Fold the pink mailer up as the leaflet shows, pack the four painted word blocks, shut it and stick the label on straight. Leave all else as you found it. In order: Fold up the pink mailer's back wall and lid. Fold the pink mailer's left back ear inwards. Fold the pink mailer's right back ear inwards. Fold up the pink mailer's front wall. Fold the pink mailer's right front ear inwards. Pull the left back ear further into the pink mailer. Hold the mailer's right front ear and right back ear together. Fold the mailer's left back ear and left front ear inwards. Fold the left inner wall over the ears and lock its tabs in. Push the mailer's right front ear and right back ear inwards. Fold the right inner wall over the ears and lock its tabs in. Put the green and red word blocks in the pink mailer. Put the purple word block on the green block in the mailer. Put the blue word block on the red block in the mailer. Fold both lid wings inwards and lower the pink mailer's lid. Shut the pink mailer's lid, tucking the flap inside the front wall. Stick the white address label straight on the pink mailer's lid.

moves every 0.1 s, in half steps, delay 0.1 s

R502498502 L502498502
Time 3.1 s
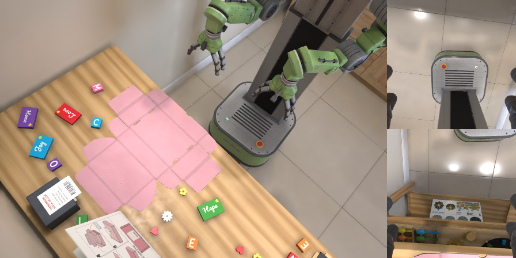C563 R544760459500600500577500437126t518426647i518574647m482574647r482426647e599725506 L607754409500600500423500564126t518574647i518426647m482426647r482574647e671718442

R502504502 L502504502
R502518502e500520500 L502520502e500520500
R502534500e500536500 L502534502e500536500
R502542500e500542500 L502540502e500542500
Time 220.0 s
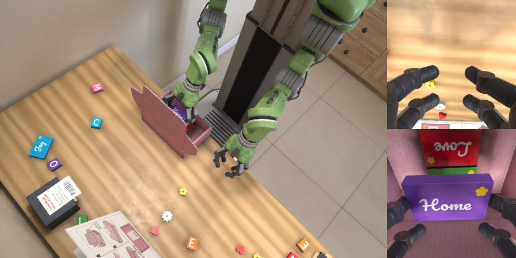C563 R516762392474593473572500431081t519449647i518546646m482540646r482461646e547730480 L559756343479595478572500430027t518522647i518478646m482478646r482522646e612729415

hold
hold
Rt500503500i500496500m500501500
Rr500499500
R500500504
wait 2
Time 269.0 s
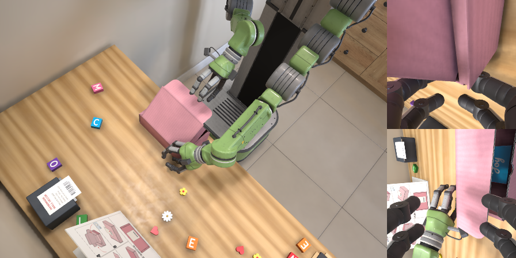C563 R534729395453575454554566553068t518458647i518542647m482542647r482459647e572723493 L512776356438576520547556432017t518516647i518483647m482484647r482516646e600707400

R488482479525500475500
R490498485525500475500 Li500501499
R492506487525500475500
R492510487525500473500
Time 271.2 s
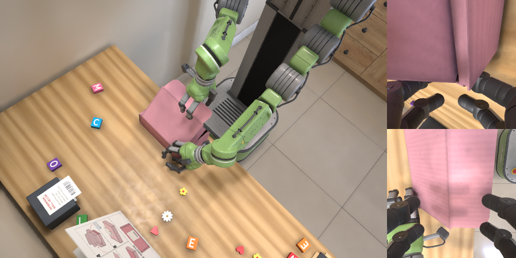C563 R530734387496600496571506570068t518458647i518542647m482542647r482458647e556691461 L512776356438576520547556432016t518516647i518484646m482484647r482516646e600707400

R503514506502500500500
R505524507502500498500 L500496502
R505528507502500498500
R505528507
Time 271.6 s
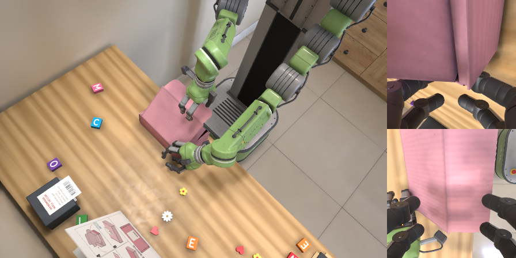C563 R531739388497600497571504570068t518458647i518542647m482542647r482458647e556693462 L512776356438576520547556432016t518516647i518484646m482484647r482516646e600707400

R505526506502500498500 L500498504
R505528507502500498500
R505534509504500496500
R507538511507500493500
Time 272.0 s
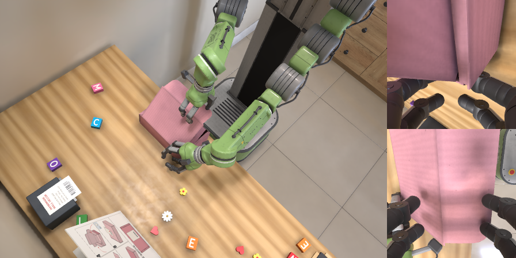C563 R532744389499600499571501570068t518458647i518542647m482542647r482458647e556696462 L512776356438576520547556432016t518516647i518484646m482484647r482516646e600707400

R507540511507500493500
R507536509
R507530509494500505500
R507524509487500512500
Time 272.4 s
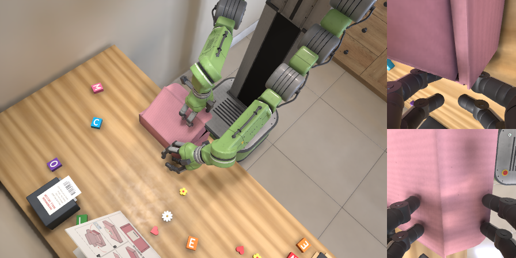C563 R533753390500600500571500570069t518458647i518542647m482542647r482458647e556699463 L512776356438576520547556432016t518516647i518484646m482484647r482516646e600707400

R507522509484500516500
R507524507482500518500
R503532506476500523500i500499500
R496532500478500523500 L500498502500500498500
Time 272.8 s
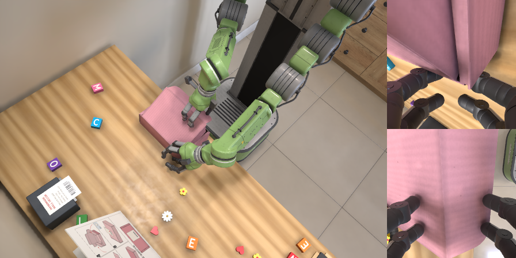C563 R534757391488599488570517569069t518458647i518543647m482543647r482458647e562710472 L512776356438576520547556432016t518516647i518484646m482484647r482516646e600707400

R489522491487500514500
R482512484498500502500
R477506478505500493500m500498500
R477504478511500489500i500497500 Li500499501
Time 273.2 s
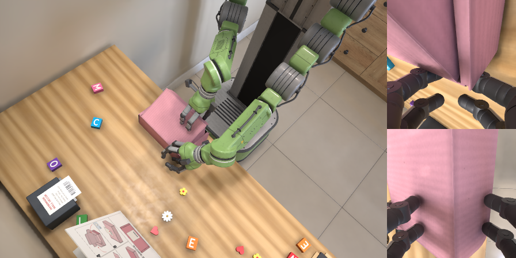C563 R531761388485598486569521569071t518458647i518545647m482545647r482458647e561712471 L512775356439577520548556432016t518516647i518484646m482484647r482516646e599706400

R478504480513500488500i500496500m500496500
R482504486509500491500t500501500i500498500m500497500r500501500
Rt500505500i500493500m500492500r500507500
R498500500500500498500t500507499i500489499m500489499r500510499
